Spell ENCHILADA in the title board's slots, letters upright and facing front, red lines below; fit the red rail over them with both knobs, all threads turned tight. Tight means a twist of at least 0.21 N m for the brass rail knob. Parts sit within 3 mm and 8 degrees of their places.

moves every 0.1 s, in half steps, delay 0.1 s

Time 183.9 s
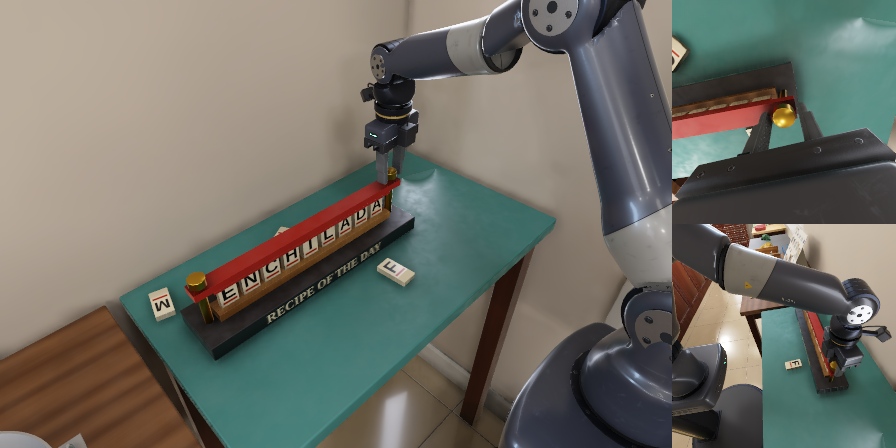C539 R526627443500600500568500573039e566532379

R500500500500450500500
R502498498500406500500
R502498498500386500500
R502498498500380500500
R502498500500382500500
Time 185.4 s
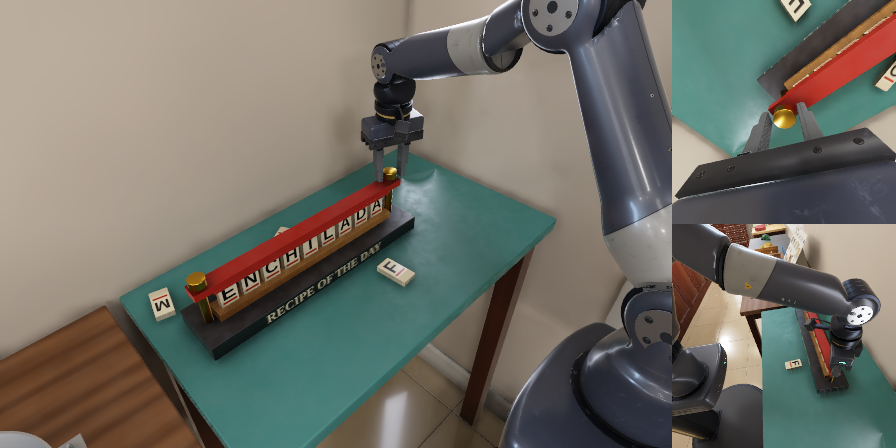C539 R526628444500600500417500445039e566532380

R502498498500382498500
R502498498500384500500
R502498498500382500500
R502498500500382500500
R500498500500382500500
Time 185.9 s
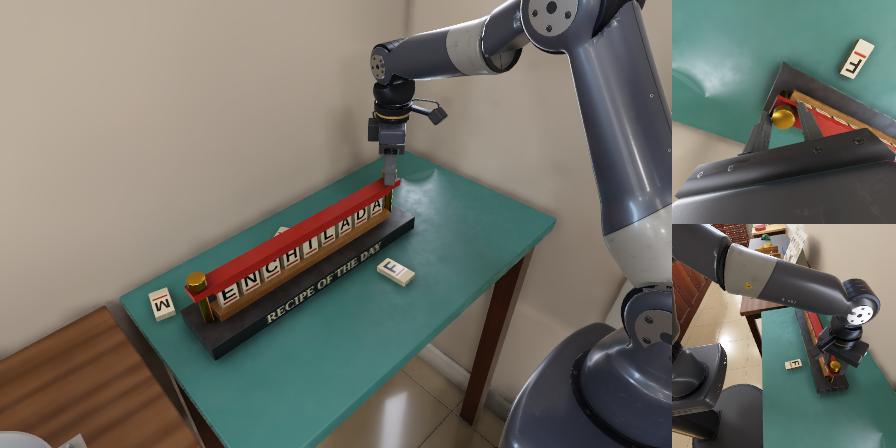C539 R526628443500600500512500401039e566532380

R502498498500382500500
R502498498500380500500
R502498498500382500500
R500500498500382500500
R500500498500380500500
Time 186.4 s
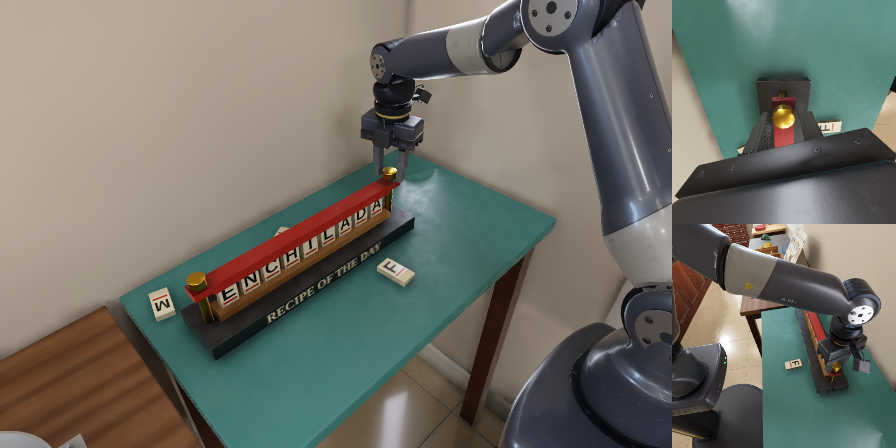C539 R526628443500600499594499466039e566532380

R502498500502390500476
R502498500502432500500
R502498498500476500500
hold
R502500498500508500500
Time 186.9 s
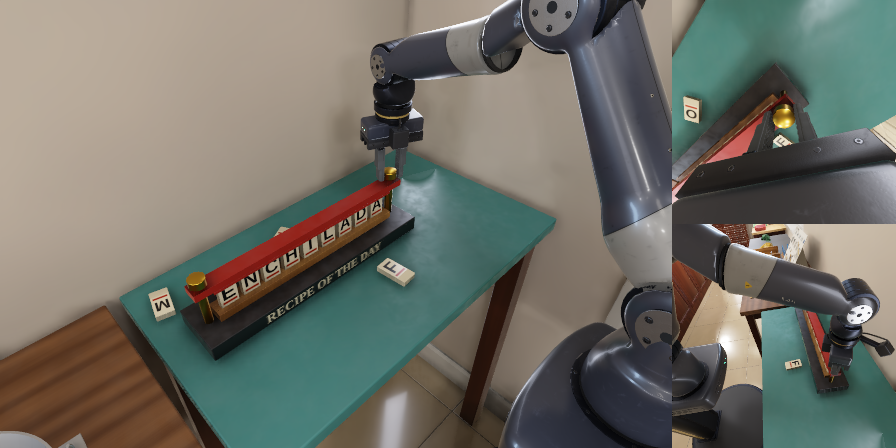C539 R526628444500600500595500530029e566532379

R502500498500550500500
R502500498500594500500
R502500498500614500500
R502500498500616500500
R502500498500616502500
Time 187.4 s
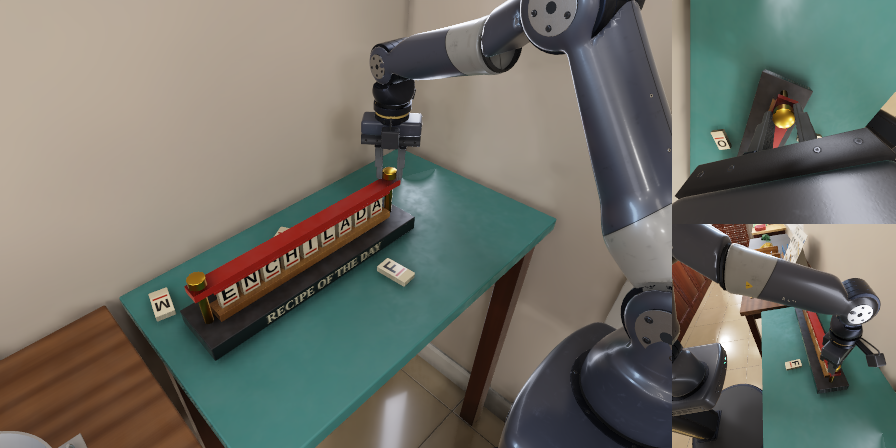C539 R525628444501600500593499462029e566532380

R502500498500618502500
R502500498500618500500
R502500498500620500500
R502500498502618500500
R502500498502618500500
